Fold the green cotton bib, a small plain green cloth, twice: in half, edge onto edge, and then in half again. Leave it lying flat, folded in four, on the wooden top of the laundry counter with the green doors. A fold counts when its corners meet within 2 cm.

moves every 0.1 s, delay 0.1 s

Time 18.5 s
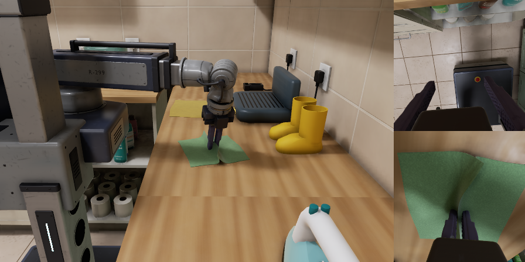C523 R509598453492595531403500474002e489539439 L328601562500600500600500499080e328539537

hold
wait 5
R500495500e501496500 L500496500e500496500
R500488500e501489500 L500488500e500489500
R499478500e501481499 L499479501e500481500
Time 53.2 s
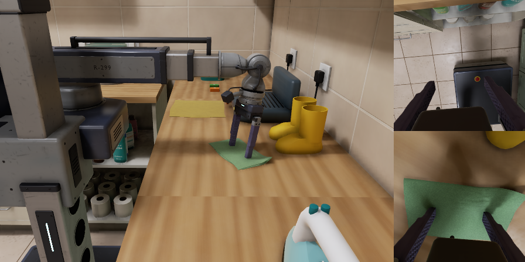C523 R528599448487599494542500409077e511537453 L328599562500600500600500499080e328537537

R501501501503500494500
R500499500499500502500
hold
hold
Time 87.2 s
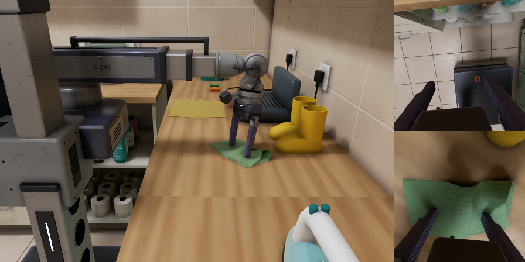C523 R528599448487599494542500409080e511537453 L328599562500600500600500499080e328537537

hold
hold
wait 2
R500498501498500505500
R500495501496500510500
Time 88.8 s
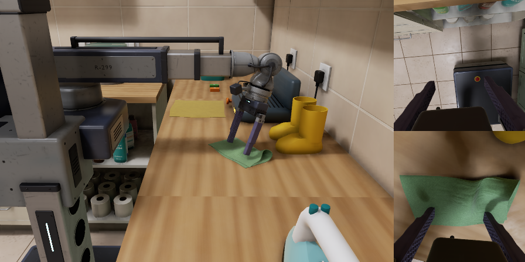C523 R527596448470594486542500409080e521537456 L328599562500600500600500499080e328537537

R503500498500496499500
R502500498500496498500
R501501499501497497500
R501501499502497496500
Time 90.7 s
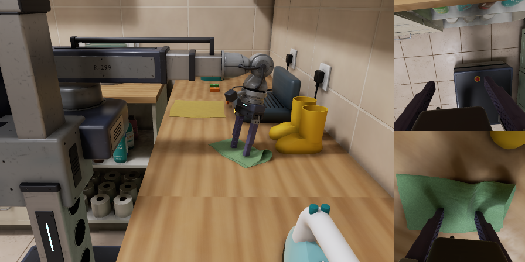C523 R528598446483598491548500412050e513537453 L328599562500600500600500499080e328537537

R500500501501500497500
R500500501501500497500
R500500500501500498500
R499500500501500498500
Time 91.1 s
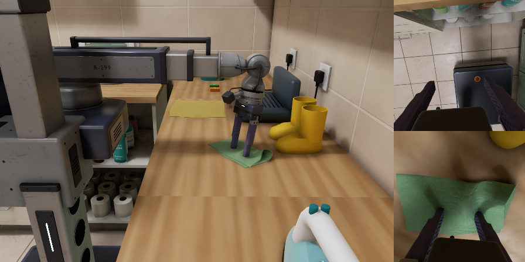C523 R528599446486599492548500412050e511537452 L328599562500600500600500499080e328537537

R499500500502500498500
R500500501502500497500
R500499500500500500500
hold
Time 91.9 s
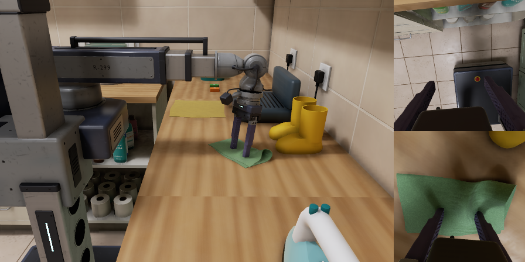C523 R528599446489599493548499412050e510537452 L328599562500600500600500499080e328537537

R500499500500500500500
hold
hold
hold
R500499501500500500530
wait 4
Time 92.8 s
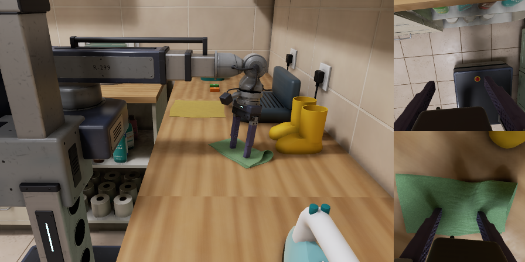C523 R528599446489599493548499412066e510537452 L328599562500600500600500499080e328537537

hold
hold
hold
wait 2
R500498499498500505500
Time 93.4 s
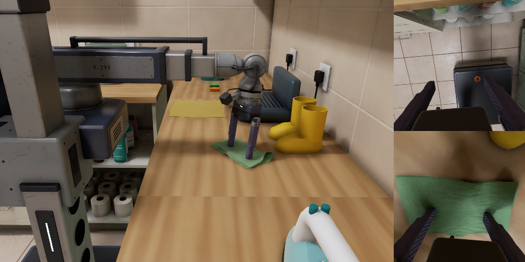C523 R528599447489599493548500412079e510537452 L328599562500600500600500499080e328537537

R499495499495500511500
R496492501493500515500
R493489504492500515500
R493491503495500510500
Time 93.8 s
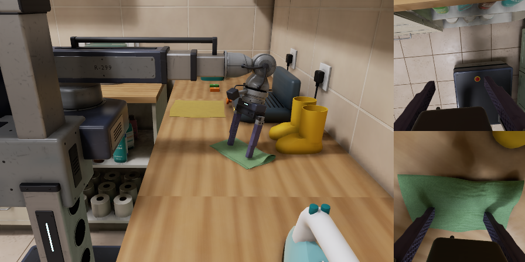C523 R527597447473595486548500412080e518537456 L328599562500600500600500499080e328537537

R496495502497500505500
R498498500
hold
hold
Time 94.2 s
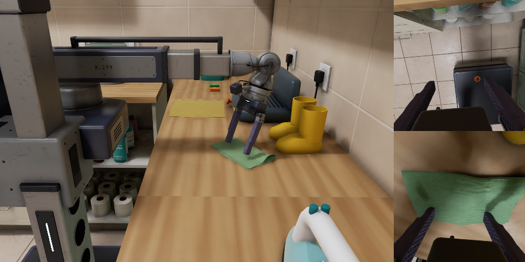C523 R526596447469594483548500412080e520537457 L328599562500600500600500499080e328537537

R504497502499499502500
R509495505498498504500
R516495508498496504500
R519496510498496503500
R519498509500496500500
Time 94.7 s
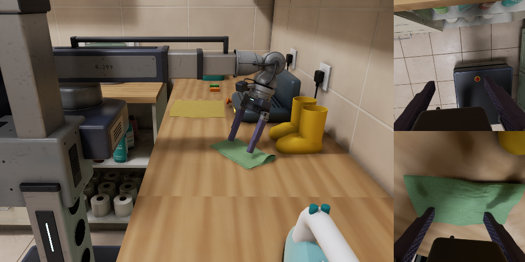C523 R530594449466592480551500414080e527537461 L328599562500600500600500499080e328537537

R516501508501497498500
R509503505503498495500
R503505503504499493500
R499506500505500491500
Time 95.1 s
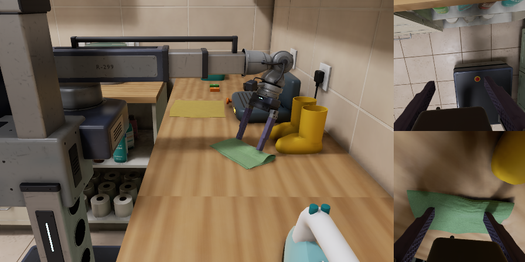C523 R536595452470593481554500416080e529537462 L328599562500600500600500499080e328537537

R499506500506500491500
R499503500504500493500
R500501501502500497500
hold
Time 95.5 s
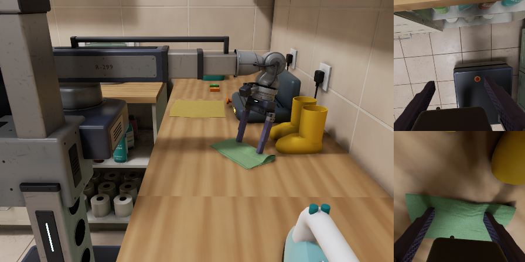C523 R535597452479597487554500416080e523537459 L328599562500600500600500499080e328537537

hold
R499499500
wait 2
R499500500501500498500
R498501501502501497500
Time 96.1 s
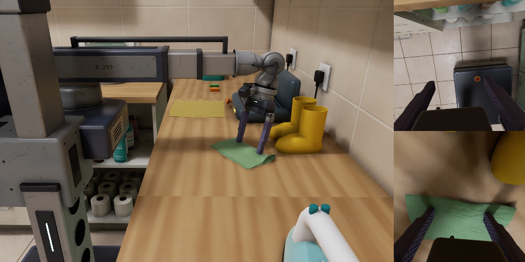C523 R536598452479597487554500416080e523537459 L328599562500600500600500499080e328537537

R498501501502501496500
R499500501502500496500
R499500500
R499500500502500497500
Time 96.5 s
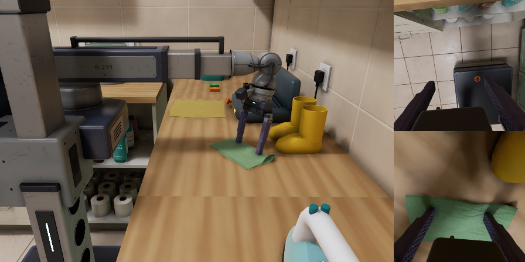C523 R535598452484598490553500415080e520537458 L328599562500600500600500499080e328537537

hold
R500500500501500497500
R500500500501500498500
R499500501501500498500
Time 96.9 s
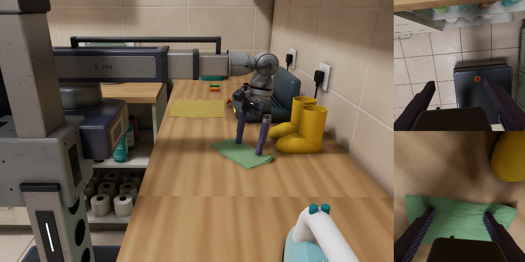C523 R535599452487599491553500415080e518537457 L328599562500600500600500499080e328537537

R500500501501500498500
R500500500501500498500
R500500500501500498500
R500499501500500500500
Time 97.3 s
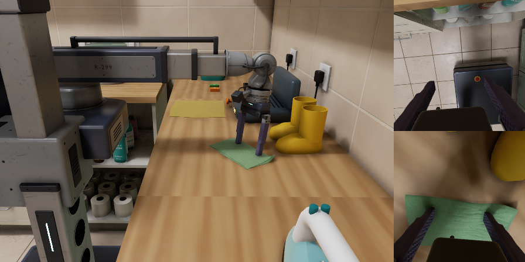C523 R535599452489599493553500415080e517537456 L328599562500600500600500499080e328537537

hold
hold
hold
hold
hold
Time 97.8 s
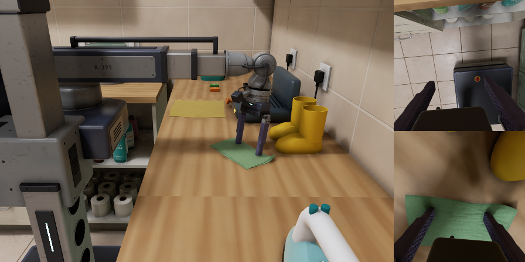C523 R535599452489599493553500415080e517537456 L328599562500600500600500499080e328537537

R500499500500500499490
R500499500500500499490
R500499500500500500490
R500499501500500500500
R499499501500500500490
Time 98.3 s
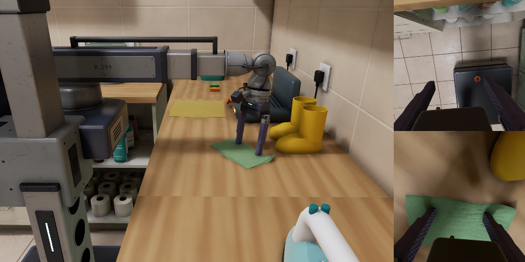C523 R535599452489599493553500415071e517537456 L328599562500600500600500499080e328537537

R499499501500500500490
hold
hold
hold
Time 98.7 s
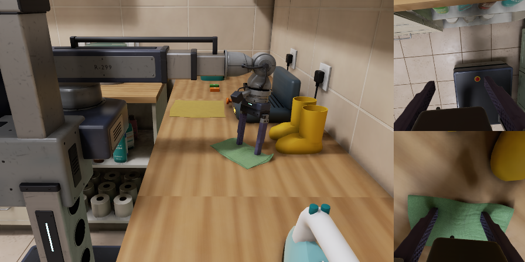C523 R535599452490599493553500415061e517537456 L328599562500600500600500499080e328537537

R500499501500500500504
hold
hold
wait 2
R500499500
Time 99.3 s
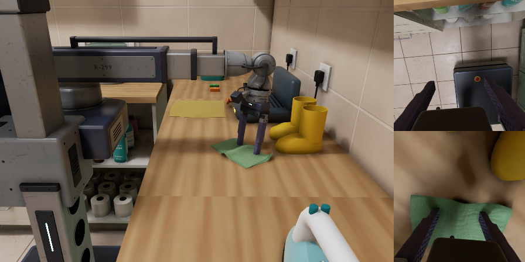C523 R535599452490599494553500415065e517537456 L328599562500600500600500499080e328537537

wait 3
R500499500500500500490
R500499500500500500490
R500499500500500500490
hold
R500499500500500500490
R500499501500500500494
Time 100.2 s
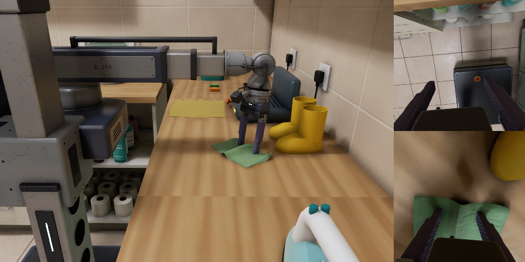C523 R535599452490599494553500415055e516537456 L328599562500600500600500499080e328537537

hold
hold
R500499501500500501500
hold
hold
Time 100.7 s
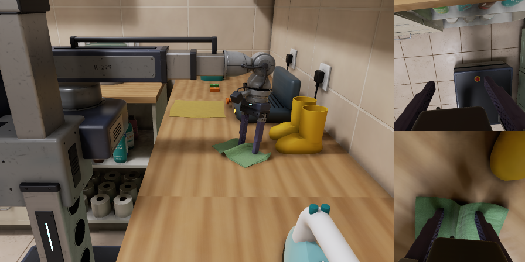C523 R535599452490599493553500415050e517537456 L328599562500600500600500499080e328537537

hold
R500499501500500501500
R499499501499500502500
hold
hold
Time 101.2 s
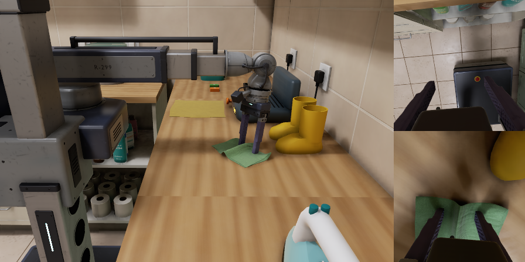C523 R535599452489599492553500415050e517537457 L328599562500600500600500499080e328537537

R500499501500500500503
hold
hold
hold
hold
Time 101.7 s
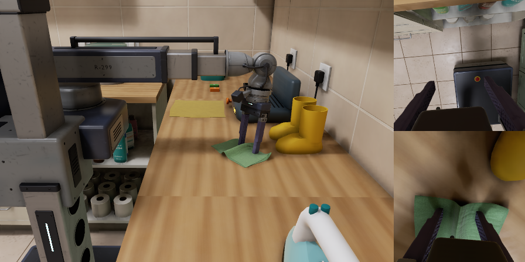C523 R535599452488599492553500415053e517537457 L328599562500600500600500499080e328537537

R500499501500500500497
hold
hold
R499499500500500500490
R499499500500500500490
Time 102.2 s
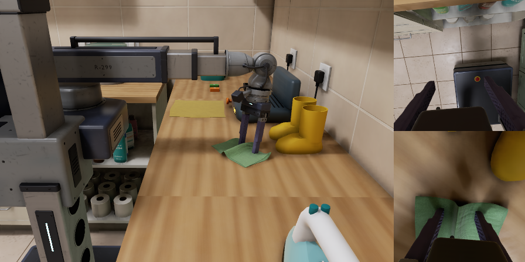C523 R535599452489599492553500415042e517537457 L328599562500600500600500499080e328537537

R499499500500500501496
hold
R500499500
hold
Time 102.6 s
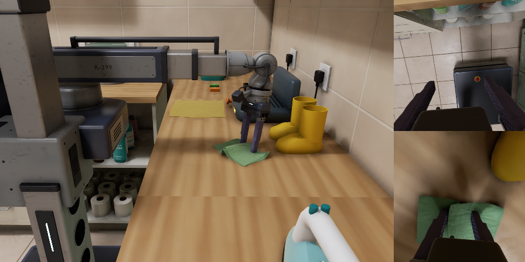C523 R535599452488599492553500415038e518537457 L328599562500600500600500499080e328537537

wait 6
R500499500500500500512
hold
hold
hold
hold
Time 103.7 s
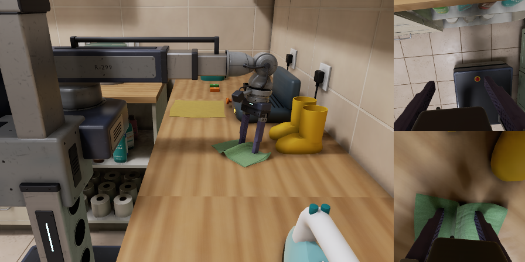C523 R535599452488599492553500415049e518537457 L328599562500600500600500499080e328537537

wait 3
R499498500498500503500
R499496500496500506500
R499495500495500508500
R497494500495500508500
R493495498496500506500
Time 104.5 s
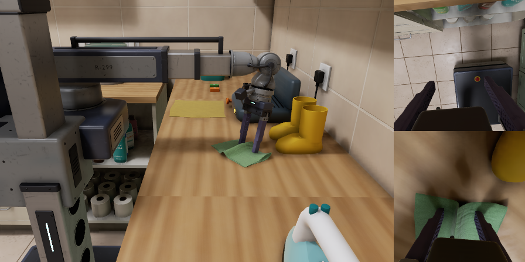C523 R535598452481597488553500415050e523537459 L328599562500600500600500499080e328537537

R490497497
R490498496
R491499497
R494499498
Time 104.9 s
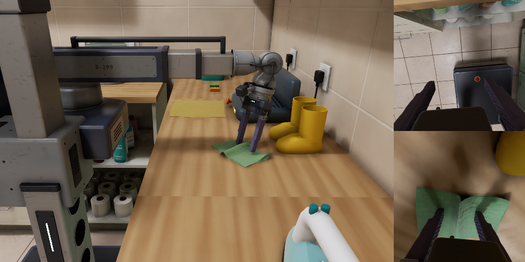C523 R532597450477596485553500415050e521537459 L328599562500600500600500499080e328537537

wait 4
R500499501500500500460
R500499501500500500460
R499499501500500500460
R499499500
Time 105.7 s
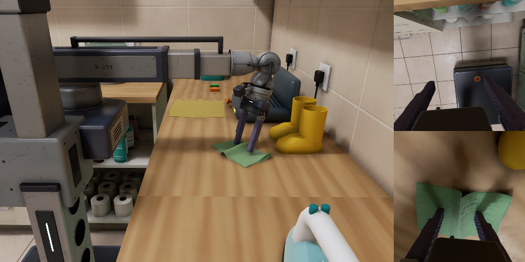C523 R531597450477596485553500415050e520537459 L328599562500600500600500499080e328537537

hold
R500499500500500500460
hold
hold
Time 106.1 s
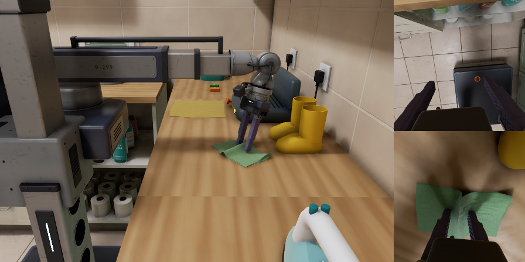C523 R531597450477596485553500415018e520537459 L328599562500600500600500499080e328537537

hold
hold
hold
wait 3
R499495501e499496500 L499495500e500496500
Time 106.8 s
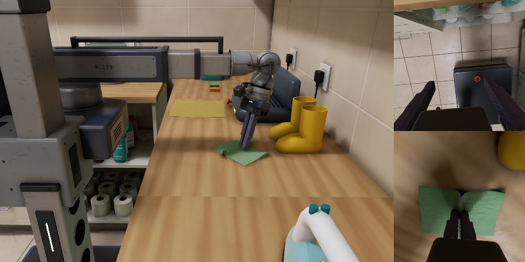C523 R531597450477596485553500415004e520537459 L328599562500600500600500499080e328537537

R499489501e499490500 L499489500e500490500
R499485500e499486500 L499485500e500486500
R499488500e500489500 L500489501e500489500
hold
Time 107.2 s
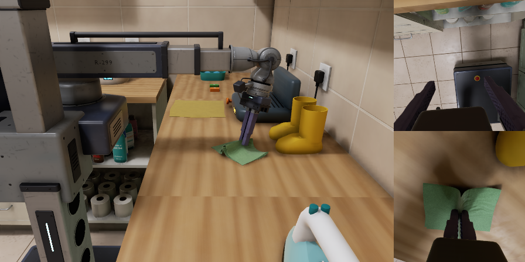C523 R531593450477596485553500415004e520533459 L328595562500600500600500499080e328533537

hold
hold
hold
R500498500494500496500
R500497500488499492500
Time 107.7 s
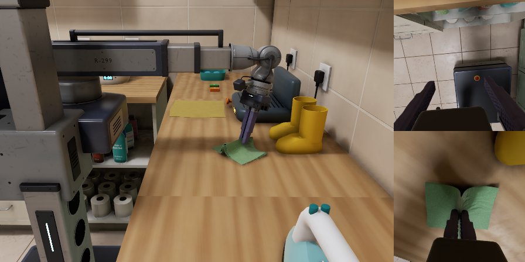C523 R531593450478596484553498415004e520532460 L329595562500600500600500499080e328532537

R500494501483499489500
R500491501483500489500
R500489500483500489500
R500486500483500489500
